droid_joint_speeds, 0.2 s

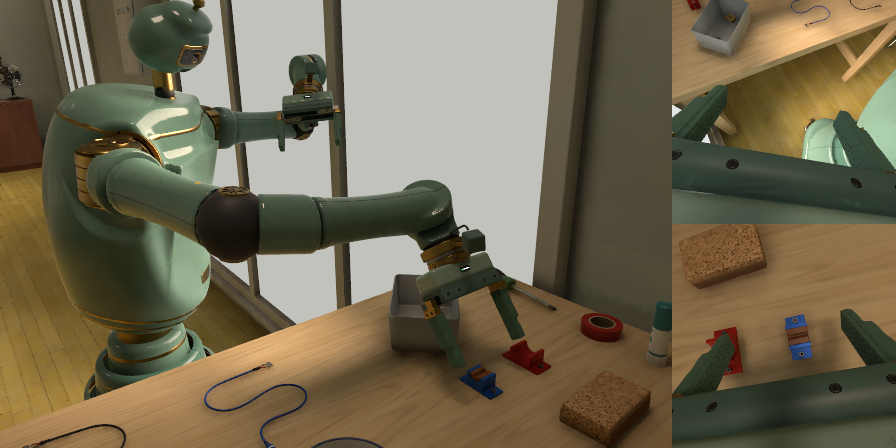R joints 99 44 -91 77 -162 101 60, 683 -412 63, 36 -49 -79, -81 -59 0, 110. L joints 93 47 -48 129 -97 85 -33, 405 60 272, 5 -75 -65, -100 0 -8, 110. Torso joints 206. Camera 515 -1054 468, -5 94 -33, 100 4 -4

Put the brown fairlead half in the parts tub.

[-0.08, 0.05, 0.11, -0.10, 0.21, -0.10, -0.11, 0.36, 0.00, -0.01, -0.01, -0.01, 0.00, 0.00, 0.00, 0.00, 0.000]
